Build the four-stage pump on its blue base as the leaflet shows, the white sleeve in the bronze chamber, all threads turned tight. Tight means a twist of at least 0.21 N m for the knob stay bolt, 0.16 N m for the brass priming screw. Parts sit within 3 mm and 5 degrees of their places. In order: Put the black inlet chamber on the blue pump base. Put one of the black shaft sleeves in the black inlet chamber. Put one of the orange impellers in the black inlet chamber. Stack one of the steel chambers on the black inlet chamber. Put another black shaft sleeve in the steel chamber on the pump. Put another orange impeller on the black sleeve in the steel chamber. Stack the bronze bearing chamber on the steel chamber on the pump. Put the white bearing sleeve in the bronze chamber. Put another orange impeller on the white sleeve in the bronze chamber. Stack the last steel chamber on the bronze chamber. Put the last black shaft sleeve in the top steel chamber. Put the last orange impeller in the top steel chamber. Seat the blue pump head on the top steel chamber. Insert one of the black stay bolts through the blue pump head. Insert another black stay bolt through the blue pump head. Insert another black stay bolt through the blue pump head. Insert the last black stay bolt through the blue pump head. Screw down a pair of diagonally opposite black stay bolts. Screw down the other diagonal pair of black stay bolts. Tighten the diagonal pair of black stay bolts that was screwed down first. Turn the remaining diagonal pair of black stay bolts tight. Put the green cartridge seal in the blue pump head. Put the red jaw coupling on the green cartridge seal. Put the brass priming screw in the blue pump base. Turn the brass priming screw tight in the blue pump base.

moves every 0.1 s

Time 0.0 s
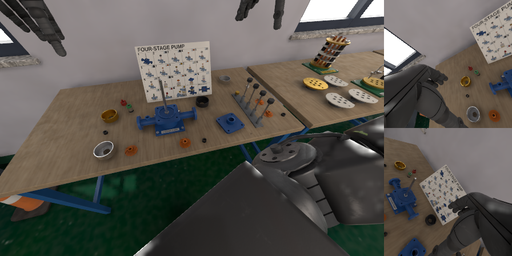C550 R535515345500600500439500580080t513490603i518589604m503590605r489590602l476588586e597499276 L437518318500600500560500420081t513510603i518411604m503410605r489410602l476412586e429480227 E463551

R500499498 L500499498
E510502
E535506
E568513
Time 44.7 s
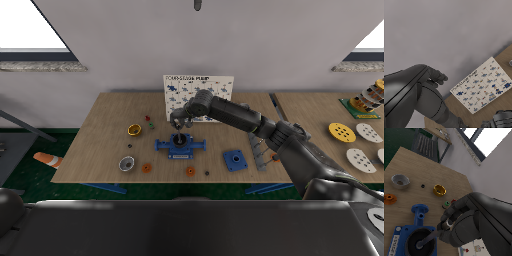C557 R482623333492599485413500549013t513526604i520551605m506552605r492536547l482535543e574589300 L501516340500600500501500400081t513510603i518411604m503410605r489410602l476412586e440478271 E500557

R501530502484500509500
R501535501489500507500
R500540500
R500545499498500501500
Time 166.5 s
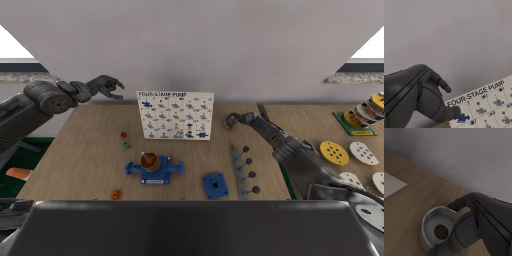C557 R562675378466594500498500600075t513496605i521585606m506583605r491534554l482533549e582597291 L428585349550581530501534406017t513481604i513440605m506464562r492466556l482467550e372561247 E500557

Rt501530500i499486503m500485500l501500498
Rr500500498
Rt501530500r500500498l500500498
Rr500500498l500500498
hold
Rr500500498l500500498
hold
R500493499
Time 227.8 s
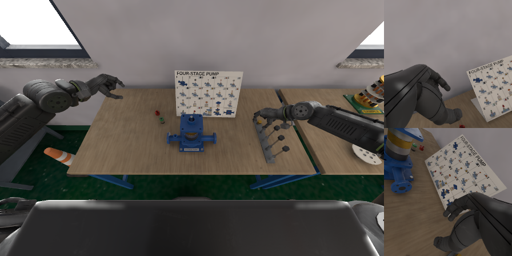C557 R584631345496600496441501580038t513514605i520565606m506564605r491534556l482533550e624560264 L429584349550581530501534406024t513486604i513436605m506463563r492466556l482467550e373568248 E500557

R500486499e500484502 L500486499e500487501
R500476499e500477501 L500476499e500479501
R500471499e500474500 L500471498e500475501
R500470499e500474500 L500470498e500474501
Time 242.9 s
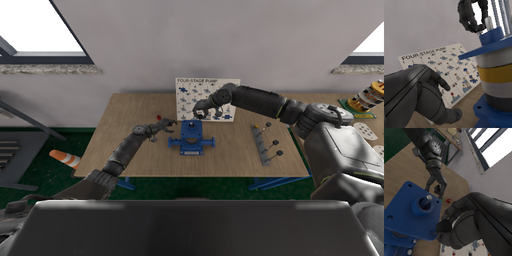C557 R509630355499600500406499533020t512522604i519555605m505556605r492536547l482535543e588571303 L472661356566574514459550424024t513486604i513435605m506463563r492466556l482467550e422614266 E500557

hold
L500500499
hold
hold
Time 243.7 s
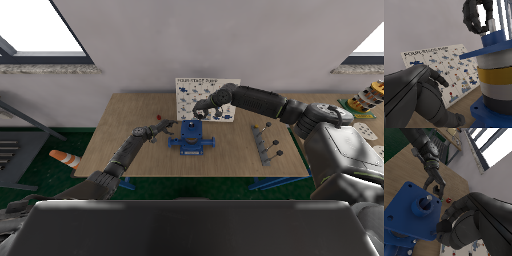C557 R509630355499600500406499533020t512522604i519555605m505556605r492536547l482535543e588571303 L472661355571569512466549420043t513498604i513422606m506463563r492466556l482467550e423615265 E500557

L493494490489492482500t500515499i500486498
L493495489489492482500
L494495489489492482500t500504499
Rt503521493i498487496 L494495489489492482500
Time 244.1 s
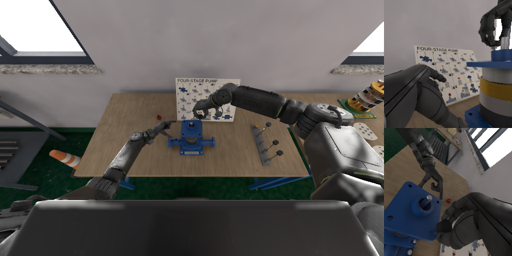C557 R509630355499600500406499533020t512522604i519555605m505556605r492536547l482535543e588571303 L470659352583554511484544412060t513510603i513411604m506463563r492466556l482467550e423617261 E500557

L496495489489492482500
L497494488488492481500
L498495488488492481500
L500494488489492482500e502504484
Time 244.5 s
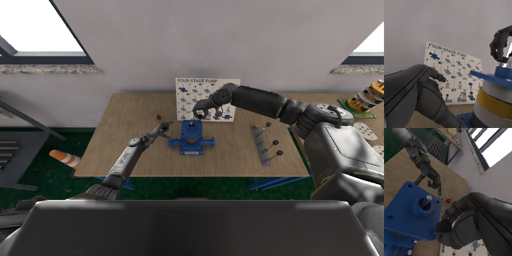C557 R509630355499600500406499533020t513522604i519555606m505556605r492536547l482535543e588571303 L469657349592537513500533406061t513511603i513411604m506463563r492466556l482467550e424619255 E500557

L502494487489492482500
L505494486489492482500
L507494486489492482500
L510493486489492482500
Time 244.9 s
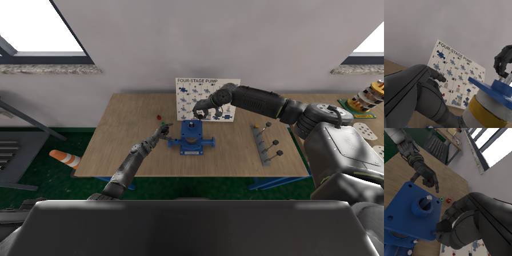C557 R509630355499600500406499533020t513522604i519555606m505556605r492536547l482535543e588571303 L471655345596520519515519403061t513511603i513411604m506463563r492466556l482467550e426620249 E500557

L512493486489492482500
L513493486490493483500
L514493486490493484500
L514493486491493485500
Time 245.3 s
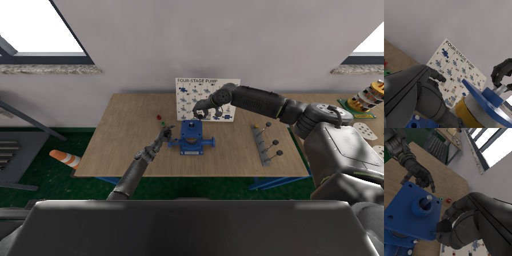C557 R509630355499600500406499533020t513522604i519555606m505556605r492536547l482535543e588571303 L475652341597504526525503403061t513511603i513411604m506463563r492466556l482467550e429622241 E500557

L513494487492494486500
L512495489493495488500
Rt501521493 L508497493495497492500
L504498496
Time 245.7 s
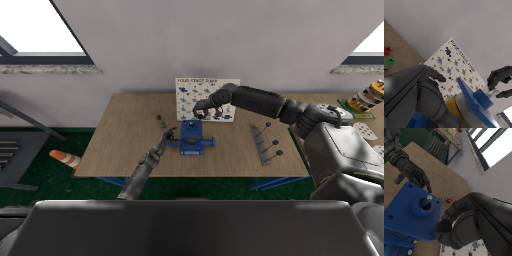C557 R509630355499600500406499533020t513522604i519555606m505556605r492536547l482535543e588571303 L479651338595494531531492405061t513511603i513411604m506463563r492466556l482467550e433623236 E500557

hold
hold
hold
hold
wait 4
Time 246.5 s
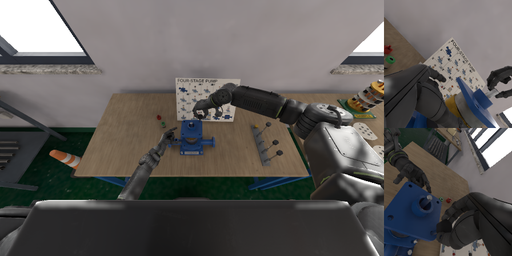C557 R509630355499600500406499533020t512522604i519555606m505556605r492536547l482535543e588571303 L479651338595493531531492405061t513511603i513411604m506463563r492466556l482467550e433623235 E500557

L506499501
L512498503
L517498504
L518498504
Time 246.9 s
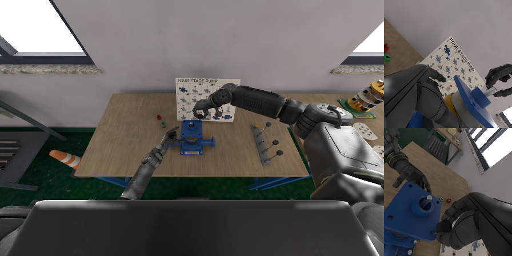C557 R509630355499600500406499533020t512522604i519555606m505556605r492536547l482535543e588571303 L482650339595493531531492405061t513511603i513411604m506463563r492466556l482467550e435623236 E500557

L518499504
L517498504e507501507
L515498503499500500500
L511499502
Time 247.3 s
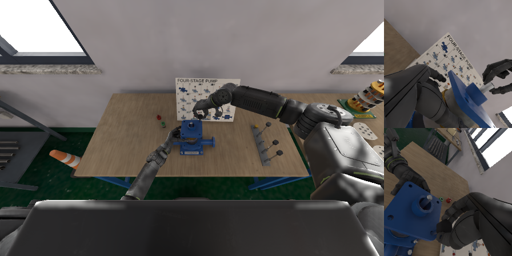C557 R509630355499600500406499533020t512522604i519555606m505556605r492536547l482535543e588571303 L488650341595493531531491405061t513511603i513411604m506463563r492466556l482467550e438624238 E500557

L509499502
L508499502
L507499502
L507498501
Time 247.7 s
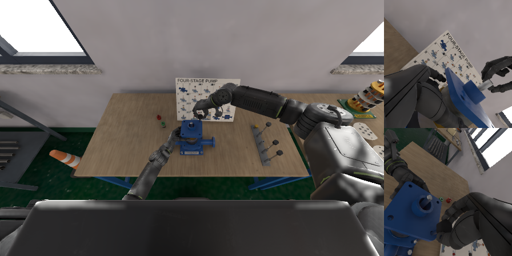C557 R509630355499600500406499533020t512522604i519555606m505556605r492536547l482535543e588571303 L491650342595493531531491405061t513511603i513411604m506463563r492466556l482467550e440624239 E500557

hold
hold
L501499499
Lt500498501i500508502
Lt500495501i500510501
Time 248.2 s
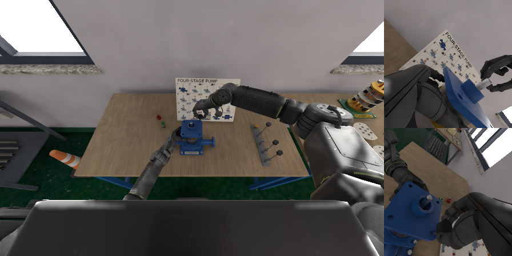C557 R509630355499600500406499533020t512522604i519555606m505556605r492536547l482535543e588571303 L492650342595493531531491405060t513510603i513413604m506463563r492466556l482467550e440624240 E500557

Li500509501
Lt500495501i500506500
Li500500501
hold
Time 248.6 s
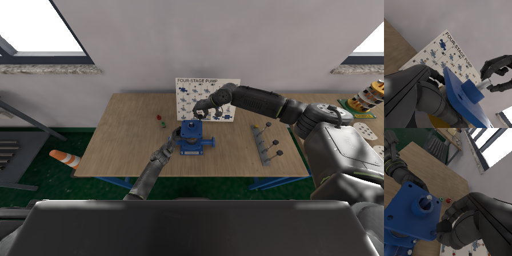C557 R509630355499600500406499533020t512522604i519555606m505556605r492536547l482535543e588571303 L492650342595493531531491405051t513505604i513420605m506463563r492466556l482467550e440624239 E500557

hold
Lt500498500i500499500
hold
Lt500498500
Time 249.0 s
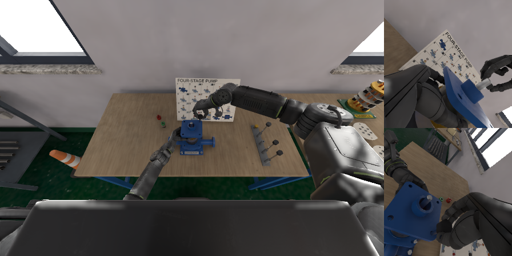C557 R509630355499600500406499533020t512522604i519555606m505556605r492536547l482535543e588571303 L492650342595493531531491405049t513502605i513418605m506463563r492466556l482467550e440624240 E500557

Lt500497500
Lt500497500
hold
Lt500497500
hold
Lt500497500
Lt500499500i500503501
Lt500494500i500508501m500500498r500500499l501500499
Lm500500497r500500497l501500498
hold
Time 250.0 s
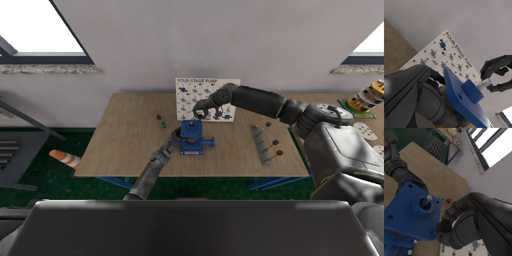C557 R509630355499600500406499533020t512522604i519555606m505556605r492536547l482535543e588571303 L492650342595493531531491405043t513497605i512420606m506463560r492466554l482467548e440624240 E500557

Lt500493501i500507501m500500497
Lr500500498l500499499
Lt500493500
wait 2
L500499500501500500500
L500498499502500500500
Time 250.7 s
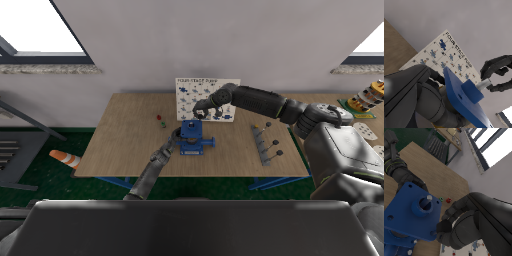C557 R509630355499600500406499533020t512522604i519555606m505556605r492536547l482535543e588571303 L492650342595493531531491405043t513497605i512420606m506463558r492466552l482466547e441624240 E500557

L500497499503500500500
L500497499
L500497500502500501500
L500497500502500501500
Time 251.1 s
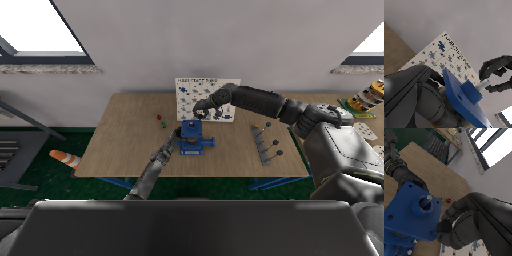C557 R509630355499600500406499533020t512522604i519555606m505556605r492536547l482535543e588571303 L491649342595493531531494405042t512496605i512421606m506463558r492466552l482466547e441624239 E500557

L500497501503500501500
hold
L501499502502500501500
L500499502502500501500
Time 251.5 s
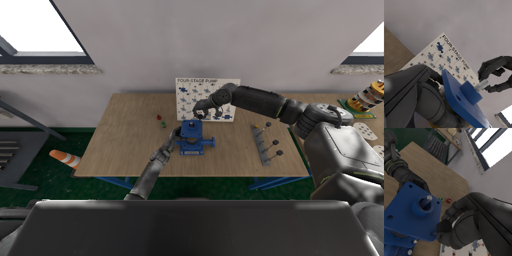C557 R509630355499600500406499533020t512522604i519555606m505556605r492536547l482535543e588571303 L491649342595493531531496405042t511497604i512422606m506463558r492466552l482466547e442624240 E500557

L500500502
L500501501502500500500t502491500i501504500
Lt502491501i501503500
L501502500
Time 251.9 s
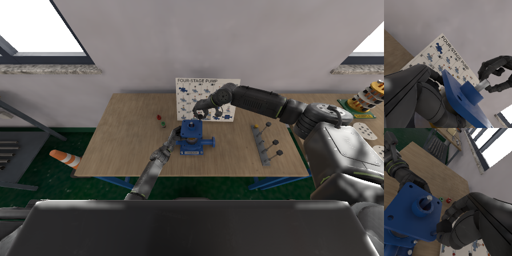C557 R509630355499600500406499533020t512522604i519555606m505556605r492536547l482535543e588571303 L491649343595493531531498405042t513498604i512423606m506463558r492466552l482466547e443624241 E500557

L501502500
L501503500501500501500t500490500
Lt499490500
L501503500
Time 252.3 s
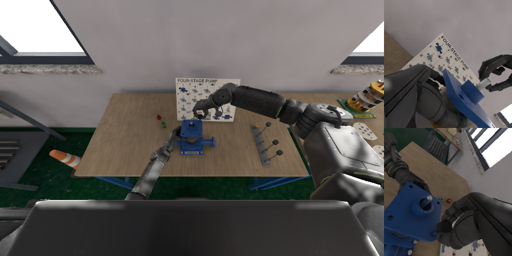C557 R509630355499600500406499533020t512522604i519555606m505556605r492536547l482535543e588571303 L491650343595493530530500405042t515498605i513423606m506463558r492466552l482466547e443624242 E500557

Lt497491500
Lt496491500
L501501500500499500500
Lt495491500
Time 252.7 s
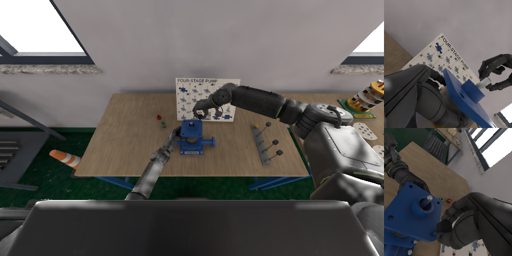C557 R509630355499600500406499533020t512522604i519555606m505556605r492536547l482535543e588571303 L491650343595493530530500405042t516498605i513423606m506463558r492466552l482466547e444624242 E500557

hold
hold
L500500500t495491500
L500499500
L500498500t495491500i501503500
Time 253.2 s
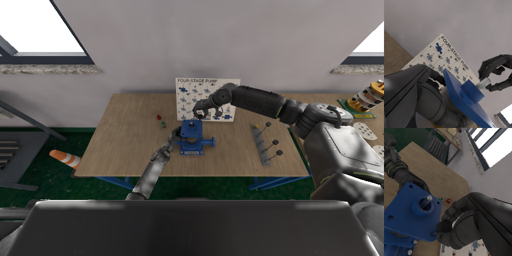C557 R509630355499600500406499533020t512522604i519555606m505556605r492536547l482535543e588571303 L491650343595493531531500405042t515498605i513423606m506463558r492466552l482466547e444624242 E500557

L500497500
L500497499m500500501r500500501
L500497499
L500497499
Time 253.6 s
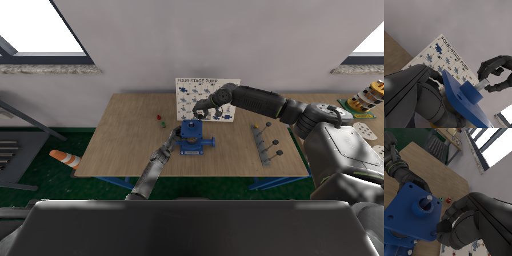C557 R509630355499600500406499533020t512522604i519555606m505556605r492536547l482535543e588571303 L491649343595493531531500405042t512497604i513423606m506463559r492466552l482466547e443624241 E500557

L500496500t499491501
Lt500492501
Lt502492501
Li501503501
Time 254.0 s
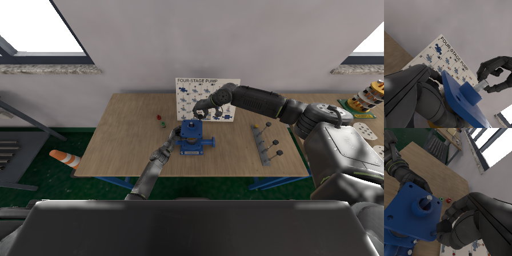C557 R509630355499600500406499533020t512522604i519555606m505556605r492536547l482535543e588571303 L491648342595493531531499405042t510497605i512423606m506463559r492466552l482466547e443624240 E500557

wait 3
Lt501496500i500501500
Lt500499500i500499500
Lt500501500
Lt500502500i500498500
Lt501502500i501497500
Lt500502500i501496500
Lt502510499i502490498m500500501r500500501l500500501
Li502489497m500500502r500500502
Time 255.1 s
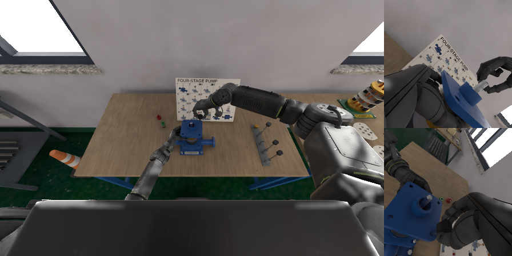C557 R509630355499600500406499533020t512522604i519555606m505556605r492536547l482535543e588571303 L491648343595493531531499405050t510503605i511418606m506463559r492466553l482466547e443624240 E500557

Li503490497m500500503l500500501
Li503492497l500500501
Lt501501500r500500501
hold
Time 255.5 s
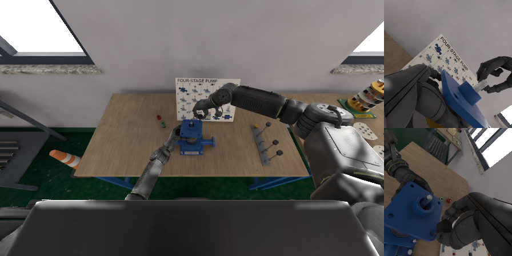C557 R509630355499600500406499533020t512522604i519555606m505556605r492536547l482535543e588571303 L491648343595493531531499405061t512510603i512409603m506463562r492466554l482466549e443624240 E500557

Ll500501501
Li502500500
Li502502501
Li502504502l500500501
Rt501520494 Li502505502
Li502507502
Li502507502
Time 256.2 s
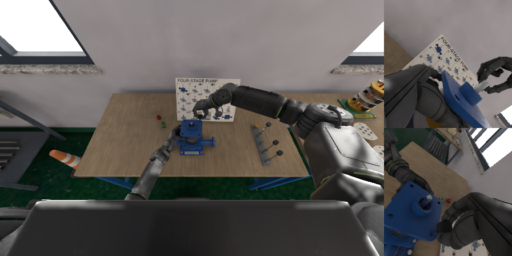C557 R509630355499600500406499533020t512522604i519554606m505556605r492536547l482535543e588571303 L491648343595493531531499405060t513510603i513412603m506463562r492466555l482467550e443624240 E500557

Li502507502
Li502507502
Li502507502
Li502506502
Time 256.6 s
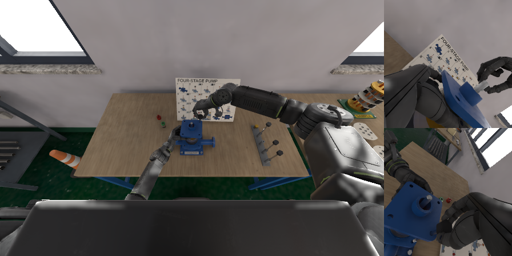C557 R509630355499600500406499533021t511522604i519554605m505556605r492536547l482535543e588571303 L491648343595493531531499405057t513510603i513418605m506463562r492466555l482467550e443624240 E500557

Li502505502
Li502505501
Li502504501
hold
Li502501500
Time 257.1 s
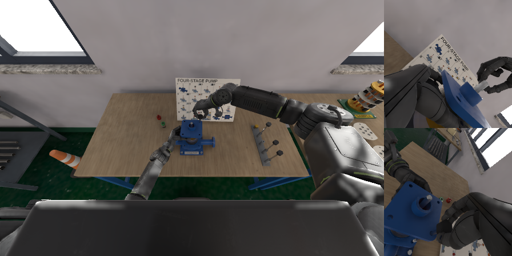C557 R509630355499600500406499533021t511522604i519554605m505556605r492536547l482535543e588571303 L491648343595493531531499405055t513510603i513422606m506463562r492466555l482467550e443624240 E500557

Rt503521494i499488496 Li502500500
hold
Li502499500
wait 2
Li501500500
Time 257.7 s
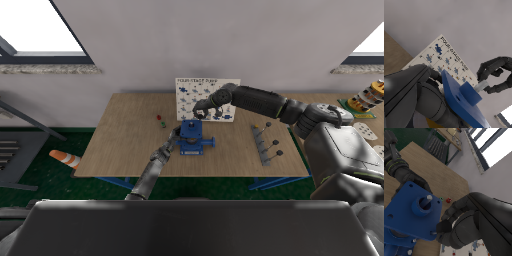C557 R509630355499600500406499533020t512522605i519554605m505556605r492536547l482535543e588571303 L491648343595493531531499405056t513510603i513421606m506463562r492466555l482467550e443624240 E500557

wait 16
L500499498
L501501498500500500500
Rt503522493 L501502498499500500500
L501502498
L500502497498500500500
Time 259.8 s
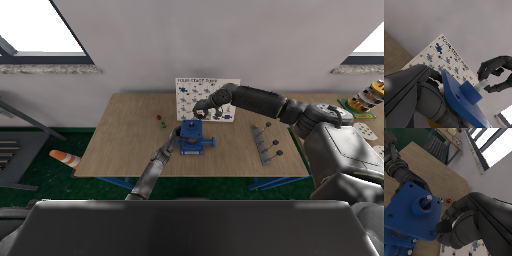C557 R509630355499600500406499533020t512522605i519554605m505556605r492536547l482535543e588571303 L491649342595493531531498405056t513510603i514421606m506463562r492466555l482467550e443624240 E500557

L498502497
L494502496
L491501496
L489501495i499495499
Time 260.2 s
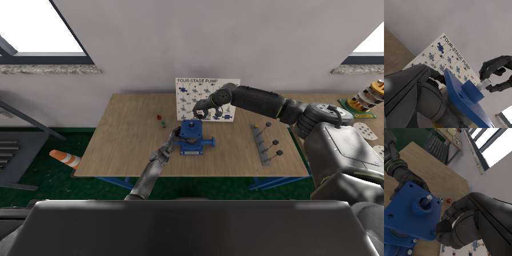C557 R509630355499600500406499533020t512522605i519554605m505556605r492536547l482535543e588571303 L490650342595493531531497405056t513510603i515421606m506463562r492466555l482467550e442624239 E500557

L488501495499500499500i499491498
L488501493499498499500
L489501491499496499500i499495499
L489502488500492500500
